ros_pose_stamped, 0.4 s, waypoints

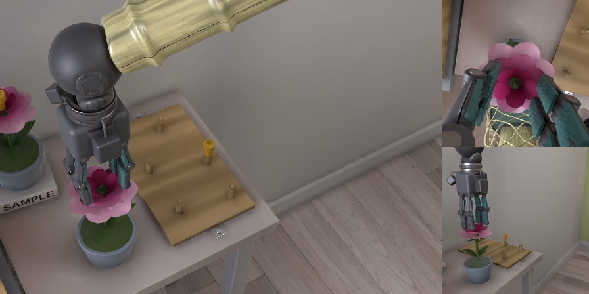R 634 -13 192, 0 0 -100, -33 -95 0, 47. Camera 188 337 951, 36 -52 -77, -77 -64 7
pose: {position: {x: 0.6344, y: -0.0131, z: 0.1920}, orientation: {x: -0.986, y: 0.165, z: 0.001, w: 0.001}}
gripper: {position: 0.0468}

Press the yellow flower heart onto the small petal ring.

pose: {position: {x: 0.6350, y: -0.0138, z: 0.1922}, orientation: {x: -0.986, y: 0.164, z: -0.002, w: 0.001}}
gripper: {position: 0.0618}
